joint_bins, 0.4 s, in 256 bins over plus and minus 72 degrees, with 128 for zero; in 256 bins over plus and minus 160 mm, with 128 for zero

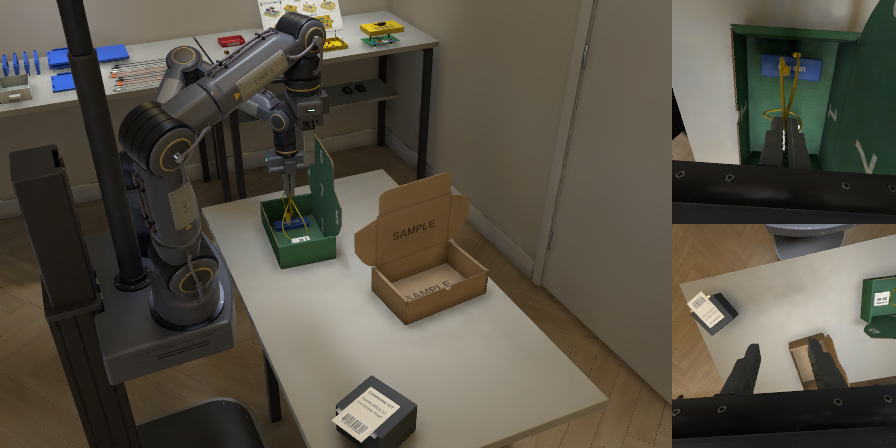R joints -9 -4 14 83 -18 108 27, 319 -225 502, 0 0 -100, 15 99 0, 49. L joints 45 49 66 109 -68 74 -48, 433 217 150, 0 0 -100, 99 -15 0, 3. Torso joints 564. Base. Camera -86 -1297 1085, 33 77 -55, 91 -41 -2

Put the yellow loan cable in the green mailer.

128 128 128 128 128 128 128 113 127 137 120 129 116 122 132 1 128 128 128 128
